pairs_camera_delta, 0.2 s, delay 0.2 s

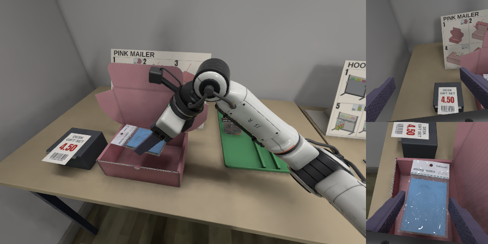R -103 47 432, -60 47 64, 30 -62 73, 85. L -395 -63 229, -5 -18 98, 100 4 6, 128. Base. Head 0 40. Camera 429, 0 -77 -64

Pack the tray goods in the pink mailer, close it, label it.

R: position x=+0 y=+23 z=+19 grip=-10 | L: position x=+0 y=+0 z=+0 | base forward=+0 left=+0 turn_left=+0.0
